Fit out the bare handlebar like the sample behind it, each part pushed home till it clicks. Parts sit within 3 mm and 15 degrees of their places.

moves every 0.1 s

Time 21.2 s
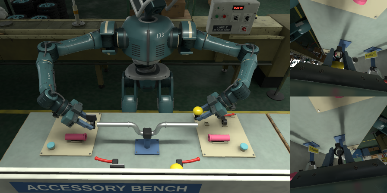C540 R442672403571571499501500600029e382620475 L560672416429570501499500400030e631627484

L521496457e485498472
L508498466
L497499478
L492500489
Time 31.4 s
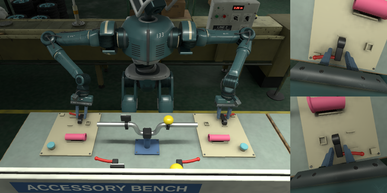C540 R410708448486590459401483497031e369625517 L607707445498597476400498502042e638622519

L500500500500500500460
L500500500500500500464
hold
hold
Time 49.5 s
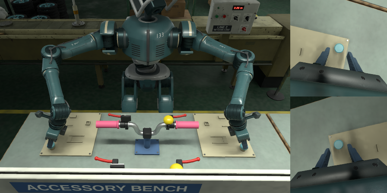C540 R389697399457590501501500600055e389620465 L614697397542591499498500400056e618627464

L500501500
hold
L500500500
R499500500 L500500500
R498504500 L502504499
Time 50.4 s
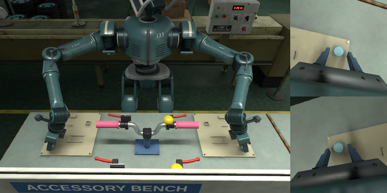C540 R386703399457590501501500600055e389623465 L617703396543590499498500400056e617629464

R495511499 L505511500
R498505500 L503506500
hold
R500500500
hold
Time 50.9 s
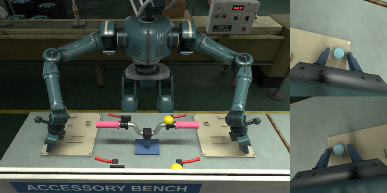C540 R385705399457590500500500600055e389624465 L618706396543590499498500400056e617631464

R500500500500500500460 L500500500500500500460
R500500500500500500460 L500500500500500500460
R500500500500500500460 L500500500500500500460
R500500500500500500460 L500500500500500500460
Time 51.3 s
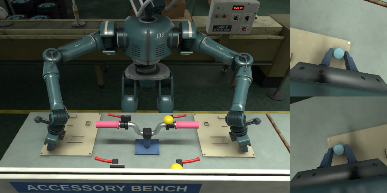C540 R385705399457590500500500600035e389624465 L618705396543590499498500400036e617631464

R500500500500500500462 L500500500500500500463
hold
R500499500 L500499500
R500493500e499494501 L500493500
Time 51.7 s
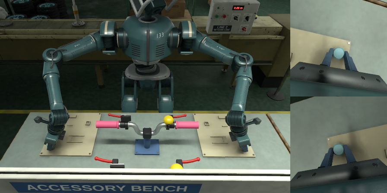C540 R385705399457590500500500600034e389624465 L618705396543590499498500400034e617631464

R501486500500500499500e497489502 L499486500500500501500
R502480500500500495500 L498480500500500506500
R504477500500500490500 L496477500500500511500
R509478501500501485500 L492477501500500515500
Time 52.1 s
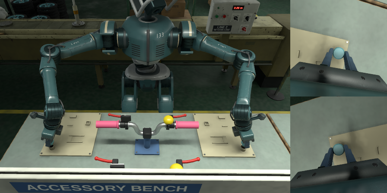C540 R387697399466594500500500600034e387620467 L617697396533594499498499400034e620627466

R513481501500501482500 L487480502500500518500
R516483501500500480500 L483484501501500519500
R519485501500500480500 L481486501501500520500
R522487501500500481500 L478487502500500520500e505497506
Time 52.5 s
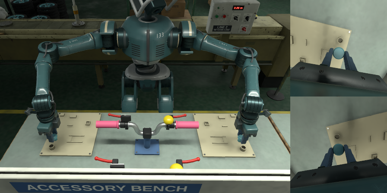C540 R394690400494600500501500600034e384619472 L609690397505600499498500400034e622626470

R523488502500500481500 L477488503500499520500e505496506
R524489502500500480500 L476489502500499520500
R524490502500501480500 L476490502501500520500
R525490501500501480500 L475490502501500519500
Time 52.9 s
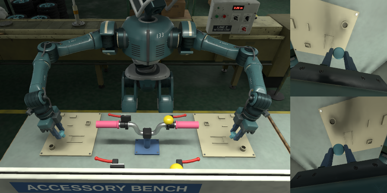C540 R404685401522597500501500600034e382620474 L599685398477597500499499400034e624625472

R525490502500500481500 L475490503500500519500
R525490502500500481500 L475490503500500520500
R524490502500500480500 L476490503500500520500
R524490501500500480500 L476490502500500520500
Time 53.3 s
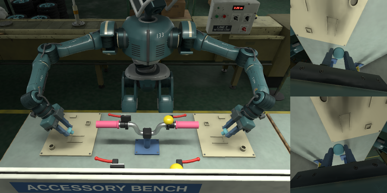C540 R413681401546589500501499600034e381622476 L590681399454589500499499400034e625628474

R524489502500500480500 L475489502500500520500
R525488502500500481500 L475489502501500520500
R524489502500500481500 L476489503501500519500
R524489501500500480500 L476489503500500519500
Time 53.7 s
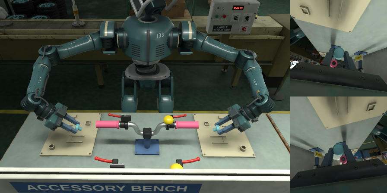C540 R424676402568573500501499600034e381626476 L580676400431572500499499400034e625631474

R524489501500500480500 L476489502500500520500
R525489502500500481500e501508499 L476490502500500520500
R523491501500500482500e501506501 L477491501500500518500
R519493500500500485500 L481492501500500515500
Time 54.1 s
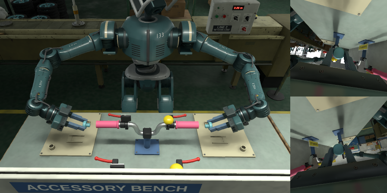C540 R435671402587549500501499600034e381629476 L569672401412548500499499400034e625636475

R514496500500500489500 L485495501501500511500
R510497500 L490498500
R507500501 L493500500
R504500501
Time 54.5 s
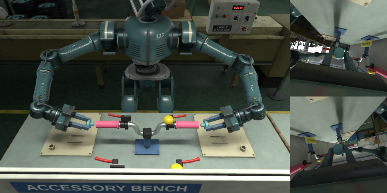C540 R439671403591542500500499600034e381631476 L565671401409542500499500400034e624638475

L499500501
hold
L500500500
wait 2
R503500499499500500500 L496499500
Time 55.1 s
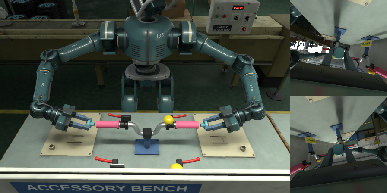C540 R439671403590543500500499600034e381631476 L565671401409542500499500400034e624638475

R507500499 L491498499499501499500
R511500499 L488499499
R512500500 L488500500
R513500500 L488500500
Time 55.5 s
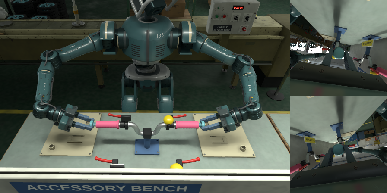C540 R442671402590543500500500600034e382632476 L561670401410543501498499400034e623638474

R513500500 L488500500
R512501499 L486501500e498498497
R511500500 L489500500
R513500499 L487500500
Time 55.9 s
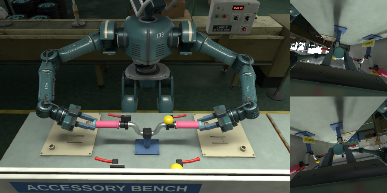C540 R445671402590543499501500600034e382631475 L558670401410543500499499400034e623637473

R514500499500500499500 L486500500
R510500499 L490501500
R505500499 L494500500
R501500499 L498500500
